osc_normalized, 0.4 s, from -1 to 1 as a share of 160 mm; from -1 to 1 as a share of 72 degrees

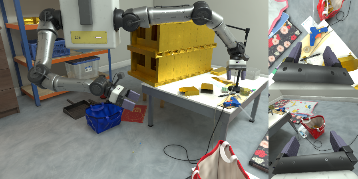R 404 290 543, 12 93 -35, 99 -11 4, 94. L 45 852 550, 47 0 -88, -5 -100 -3, 66. Base. Camera 1218 382 936, -92 -10 -38, -11 99 -1

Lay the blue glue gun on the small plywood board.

done
